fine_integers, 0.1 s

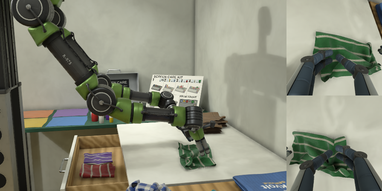R 713 -108 866, 39 26 -88, 2 -96 -28, 7, tips 0 -13 145, 12 11 146, -12 12 147. L 717 88 863, 49 -33 -80, -24 -94 25, 7, tips 0 12 146, 12 -12 146, -12 -11 146. Base. Camera 292 -1324 1326, 14 98 -17, 99 -14 -2
71321,-10769,86628,-28054,453,-5694,672,0,-1253,14511,1152,1106,14647,-1152,1151,14663,71734,8763,86293,27124,-2347,7865,661,0,1221,14552,1152,-1183,14622,-1151,-1117,14630,0,0,0

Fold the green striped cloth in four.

71634,-10659,83996,-27944,466,-5658,810,0,-1334,14541,1152,1174,14673,-1152,1220,14689,72220,8758,83798,27055,-2377,7877,811,0,1324,14590,1151,-1118,14564,-1152,-1212,14659,-1,6,-2
